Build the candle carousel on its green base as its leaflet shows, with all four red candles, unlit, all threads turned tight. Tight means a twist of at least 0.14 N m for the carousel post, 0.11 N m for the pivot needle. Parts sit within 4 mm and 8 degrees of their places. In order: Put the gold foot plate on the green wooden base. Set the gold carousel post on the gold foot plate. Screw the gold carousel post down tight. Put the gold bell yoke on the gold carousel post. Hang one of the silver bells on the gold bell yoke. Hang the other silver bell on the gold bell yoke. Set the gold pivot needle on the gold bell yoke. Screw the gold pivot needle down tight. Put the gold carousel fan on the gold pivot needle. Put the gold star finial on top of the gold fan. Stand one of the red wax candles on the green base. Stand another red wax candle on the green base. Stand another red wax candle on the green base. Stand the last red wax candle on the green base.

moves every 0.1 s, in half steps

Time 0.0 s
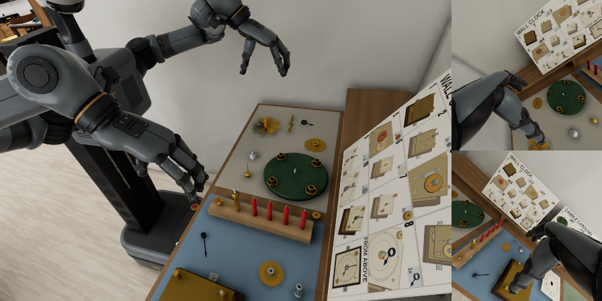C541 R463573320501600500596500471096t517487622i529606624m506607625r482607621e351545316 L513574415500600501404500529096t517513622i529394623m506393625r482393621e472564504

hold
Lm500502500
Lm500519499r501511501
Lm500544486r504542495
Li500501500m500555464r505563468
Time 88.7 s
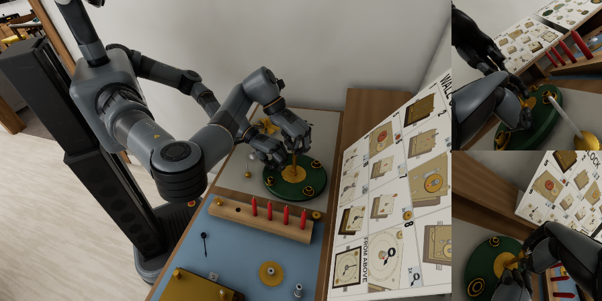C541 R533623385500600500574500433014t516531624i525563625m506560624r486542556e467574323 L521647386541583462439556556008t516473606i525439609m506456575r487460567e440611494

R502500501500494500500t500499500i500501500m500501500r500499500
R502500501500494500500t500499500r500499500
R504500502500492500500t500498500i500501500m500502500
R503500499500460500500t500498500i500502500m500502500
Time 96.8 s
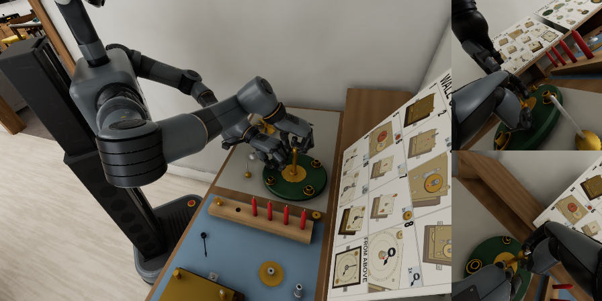C541 R533623385500600500599500489016t514529624i525566626m506559623r486543557e453552318 L521647387541583462439556556009t517473606i525439609m506456575r487460567e440611494

R501502503502416501500t502496500i500503499m500510501r500499505 Lt501505501
R502500501502424501500t502497500i500501499m500509501r500499505
R504500497502430501500m500504501r500499505 Lt501506501
R505500496502436501500t501500500m500500501r500499504 Lt501505501
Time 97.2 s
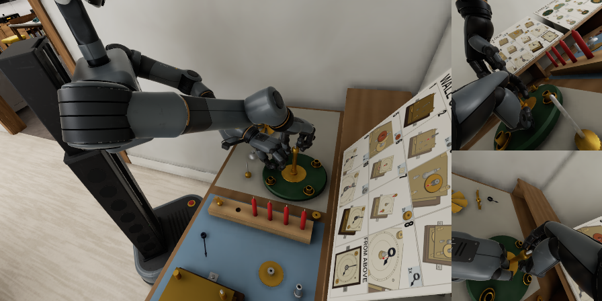C541 R533623385500600499588500547026t516526623i525568625m506569624r487542563e447540321 L521648387541583462439556556008t517472606i525439609m506456575r487460567e440611494

R505500498502440501500r500499504
R504502500500438500500
R503502499499434502500 Lt500505501
R502502501499426502500 Lt500508503
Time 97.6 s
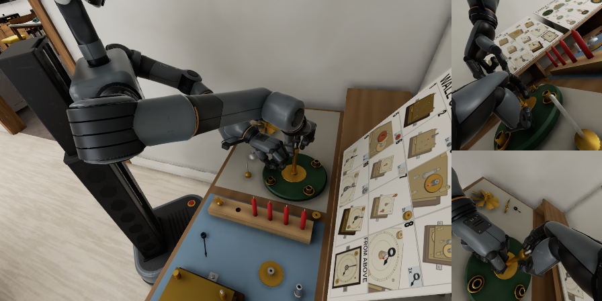C541 R533623385500600500558500582026t516526623i525568625m506568625r487541566e450547319 L521648387541583462439556556008t517472606i525439609m506456575r487460567e440611494

R502502501502418501500 Lt500506501
R502502501501408503500
R502502501499408502500 Lt501505501
R501504498499444502500 Lt501505501
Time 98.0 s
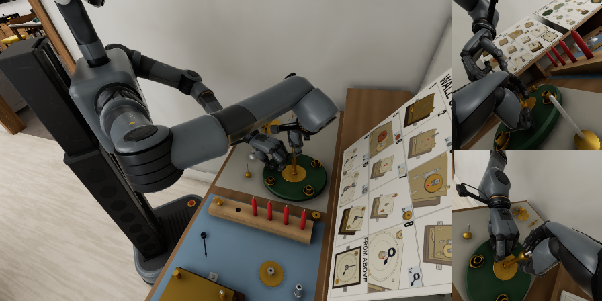C541 R533623385501600501496499600026t516526623i525568625m506568625r487541566e461563319 L521648387541583462440556556008t516473606i525439609m506456575r487460567e440611494

R501502498499482502500
hold
R501502498
hold
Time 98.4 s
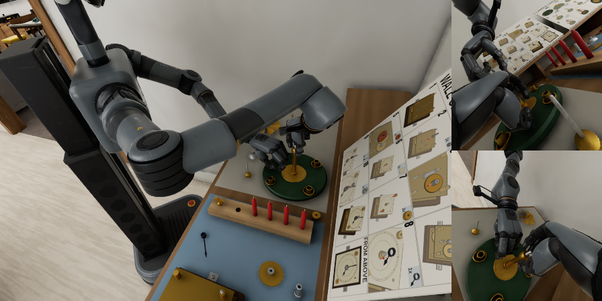C541 R533623385500600500488500599026t516526624i525568625m506568625r487541566e463566320 L521648387541583462440556556008t517473606i525439609m506456575r487460567e440611494

hold
R501504498
hold
hold
R503502499m500499500
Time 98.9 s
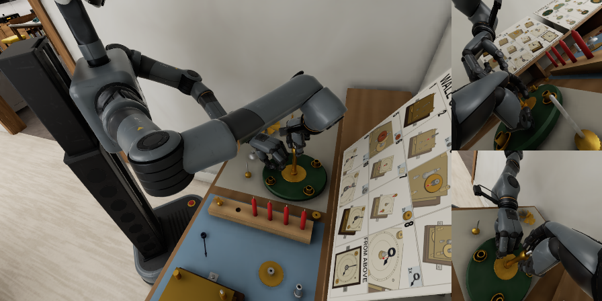C541 R533623385500600500488500599026t516526623i525568625m506568625r487541566e463566320 L521648387541583462440556556008t517473606i525439609m506456575r487460567e440611494

R503502499500502500500t501505500i500495500m500495500
R503502499500504500500m500495500
R503502499500506500500i500495500m500495500
R503502499500508500500t500504500i500500499 Lt500505501
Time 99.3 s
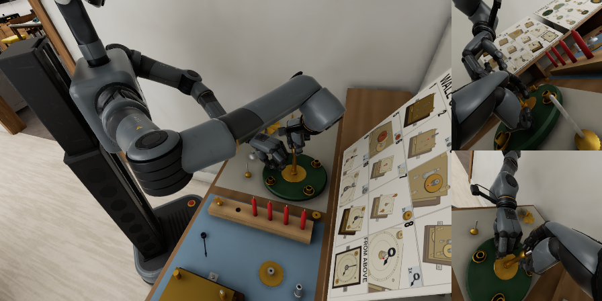C541 R533623385500600500491500600017t517530624i525564625m506563625r487541566e462565320 L521648387541583462440556556008t517472606i525439609m506456575r487460567e440611494

R501502498500508500500t500504500i500501500m500500499
R501502498500506500500t500502499i500497499m500498499 Lt500507503
Rt501505498i499494499m500495498r500500498
Rt501506498i499493499m500494498r500500497 Lt501505501
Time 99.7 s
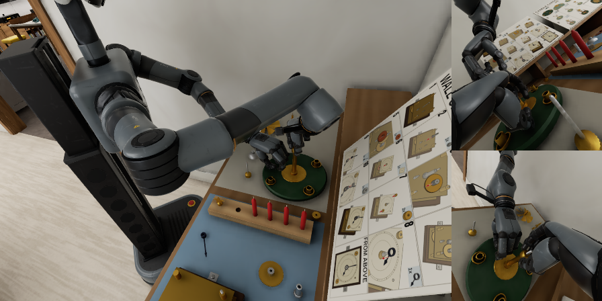C541 R533623385500600500495500600015t517531623i525564624m506563625r487541565e461564320 L521647387541583462440556556009t516473607i525439609m506456575r487460567e440611494

Ri500495499
Rt501507498r500500497
R504500497500504500500t501508498i500495499m500495498r500500497
R504500497500536500500t502514496i499492498m500492497
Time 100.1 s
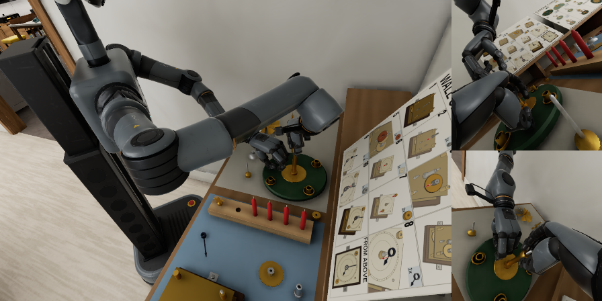C541 R533623385500600500500500600014t517532623i525563625m506562624r487541562e461564319 L521648387541583462439556556008t517472606i525439609m506456575r487460567e440611494

R501500498500576500500t502516495i499491497m500491496r500500497
R501502498500586500500t503518494i499490496m500491496 Lt500505501
R502502496500578500500i499489496m500491496r500501497
R502500496498572499500t507518494i499490497m500490496 Lt500506502
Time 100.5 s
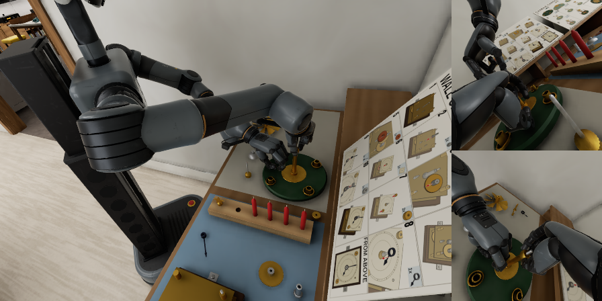C541 R533623385500600500556501583012t512533622i525563624m506561624r487541558e451549318 L521648387541583462440556556008t517472605i525439609m506456575r487460567e440611494

R501500498501548498500r500501498 Lt500508503
Lt500506501
R502500501500504500500t509518494m500492497r500501499
Lt501505501
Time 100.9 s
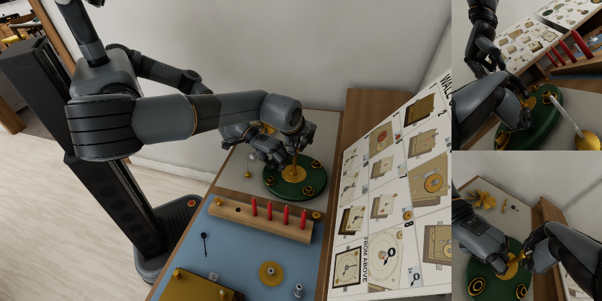C541 R533623385500600500567500574012t513533623i525563625m506560624r486542557e449544319 L521648386541583462440556556008t516473606i525439609m506456575r487460567e440611494

hold
Rt510518494
hold
hold
R500498500
hold
Rt510519493
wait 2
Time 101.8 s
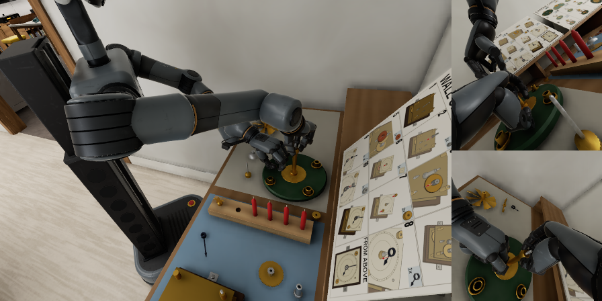C541 R533623385500600500567500574013t516533623i525563625m506560624r486543557e449544320 L521648387541583462439556556008t517473606i525439609m506456575r487460567e440611494

hold
hold
R501498503500498500500t507515495i499491497m500494497
R501498503500494500500t503506499i500497499m500498499
Rt500499500i500501500m500501500
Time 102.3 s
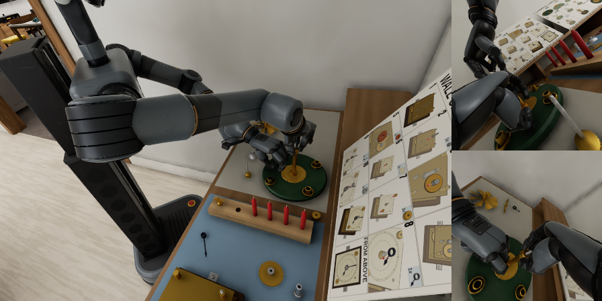C541 R533623385500600500565500576014t516531623i525563625m506561624r486543557e449544319 L521648387541583462439556556009t517473606i525439609m506456575r487460567e440611494

Rt500499500i500501500m500501500
R502500501500496500500t500499500i500502500m500502500
R503500499500490500500t500499500i500502500m500502500
Rt500497500i500503500m500504500
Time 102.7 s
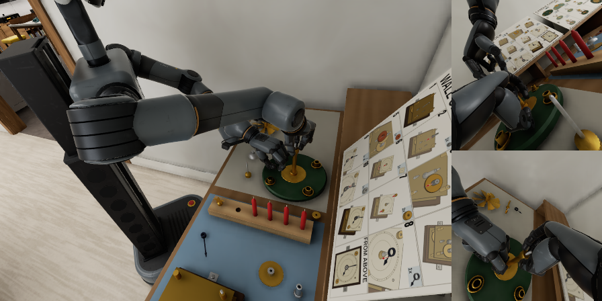C541 R533623385500600500561500579019t516529623i525566625m506564624r486543557e449545319 L521648387541583462440556556008t517473606i525439609m506456575r487460567e440611494

Rt500497499m500503500
hold
Rt501499500m500501500r500499505
Rm500501500 Lt500505501
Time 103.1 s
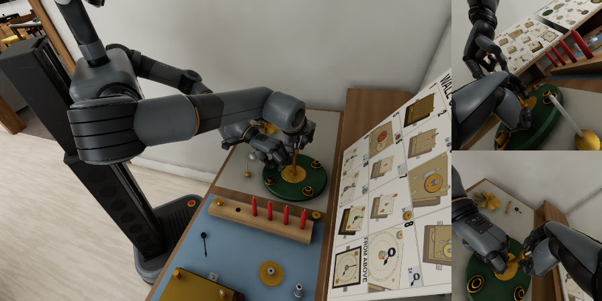C541 R533623385500600500561500579024t516526623i525567625m506566624r487542559e449545319 L521648387541583462440556556008t517473606i525439609m506456575r487460567e440611494

Rm500501500r500499505
Rr500499505
R503504499r500499505 Lt500507502
Lt500505501
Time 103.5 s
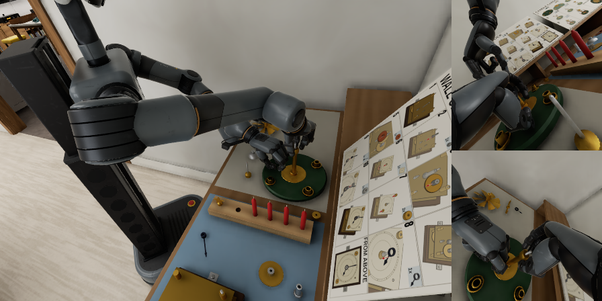C541 R533623385500600500561500579024t516526623i525567625m506567624r487541566e449545319 L521648387541583462440556556008t516473606i525439609m506456575r487460567e440611494

hold
hold
R500502500500502500500t500504500i500495500m500495500
R500502500500506500500 Lt501505501
R503502499500506500500i499495500m500495500
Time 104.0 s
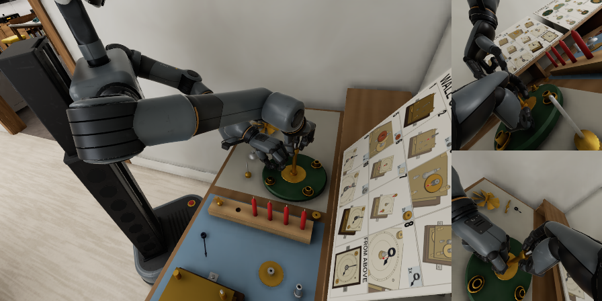C541 R533623385500600500563500578018t516529623i525564625m506564625r487541566e449545319 L521648387541583462439556556008t516472606i525439609m506456575r487460567e440611494

R503500499500506500500t500503501i500499500m500495500 L502510501
R503500499500508500500t500498501m500495500 Lt500506501
R503502499500506500500t501501499i500497499m500499499 Lt500505501
Rt501506498i500495498m500498498r500500499 Lt500506502
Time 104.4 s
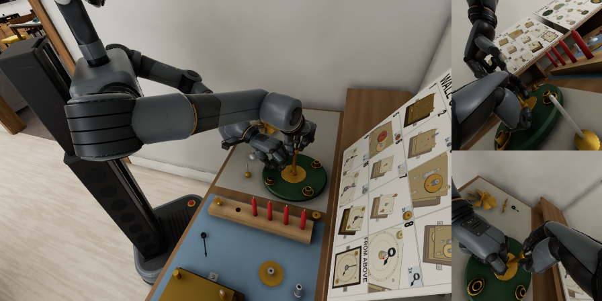C541 R533623385500600500567500575017t517529624i525563625m506561625r487541566e449544319 L521648387541583462440556556008t517472605i525439609m506456575r487460567e440611494

R501502498500502500500t501508498i500494499m500497498r500500497
Lt500506501
Rr500500497
R501502498500502500500t501508498i500494498m500496498r500500497
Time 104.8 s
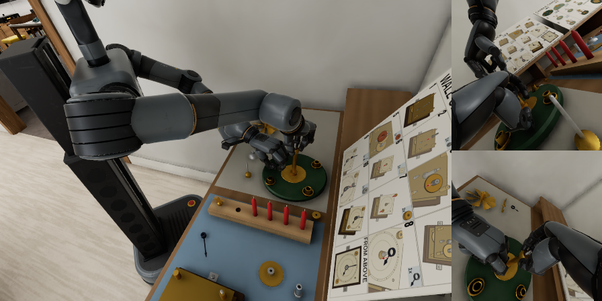C541 R533623385500600500567500574015t517530623i525563625m506561624r487541563e449544320 L521647387541583462440556556008t517473605i525439609m506456575r487460567e440611494

R501502498499522502500t501513496i499491497m500494497
R501502498499546502500t501514496m500493497r500500497
R501502498500558500500t502516495i499490497m500493497
R501502498500564500500t504518494i499489496m500492497r500501497e496494503
